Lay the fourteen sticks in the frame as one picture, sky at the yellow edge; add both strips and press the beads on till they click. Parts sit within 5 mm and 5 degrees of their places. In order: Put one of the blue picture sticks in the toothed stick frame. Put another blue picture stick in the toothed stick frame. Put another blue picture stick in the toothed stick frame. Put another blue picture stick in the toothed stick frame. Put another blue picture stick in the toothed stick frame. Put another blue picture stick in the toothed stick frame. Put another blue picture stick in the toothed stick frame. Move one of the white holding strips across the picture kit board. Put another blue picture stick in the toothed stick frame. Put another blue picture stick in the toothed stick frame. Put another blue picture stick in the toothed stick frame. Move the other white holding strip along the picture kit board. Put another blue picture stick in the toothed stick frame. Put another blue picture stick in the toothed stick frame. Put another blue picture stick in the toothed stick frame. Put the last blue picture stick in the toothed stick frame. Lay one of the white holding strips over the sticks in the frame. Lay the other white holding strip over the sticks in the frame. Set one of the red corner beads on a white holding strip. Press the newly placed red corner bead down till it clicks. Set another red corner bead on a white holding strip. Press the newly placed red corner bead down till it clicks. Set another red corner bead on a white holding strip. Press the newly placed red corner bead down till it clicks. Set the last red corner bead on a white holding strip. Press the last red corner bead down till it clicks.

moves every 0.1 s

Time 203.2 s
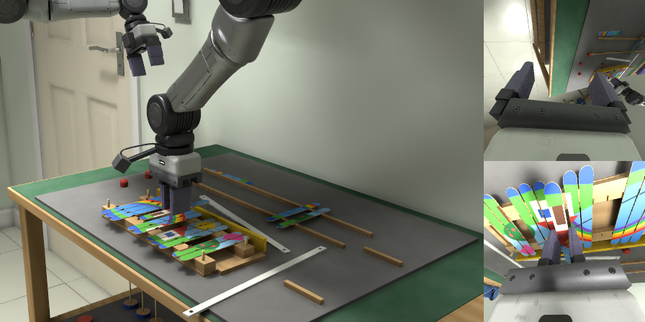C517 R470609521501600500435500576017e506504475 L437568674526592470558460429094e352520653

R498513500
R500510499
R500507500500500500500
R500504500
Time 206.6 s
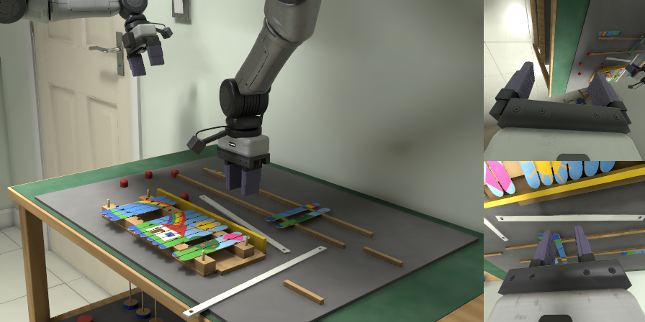C517 R504604540500600500434500575034e522497488 L437568674526592470558460429094e352520653

R547496526
R547497526
R546498526
R541500523
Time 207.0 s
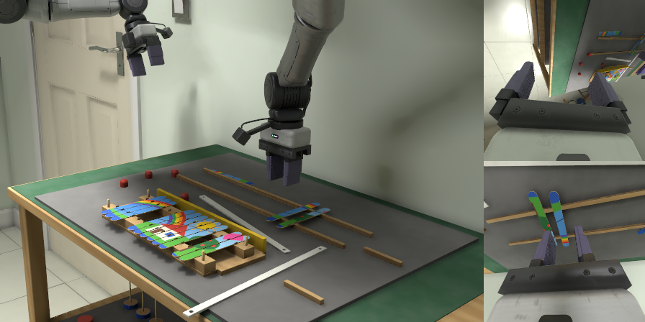C517 R524603551500600500434500575034e529494498 L437568674526592470558460429094e352520653

R533503519
R520508512
R510512505
R503512501
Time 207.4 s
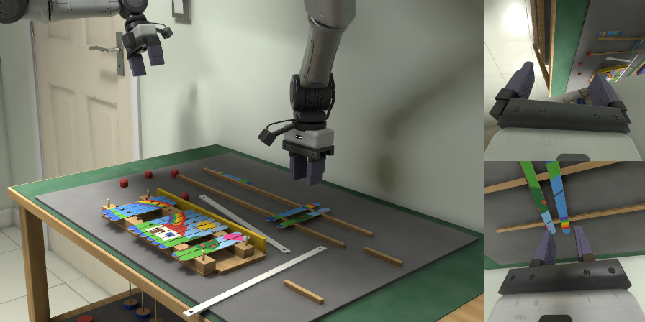C517 R534606557500600500434500575034e531496506 L437568674526592470558460429094e352520653

R500508500
R499504500
hold
hold
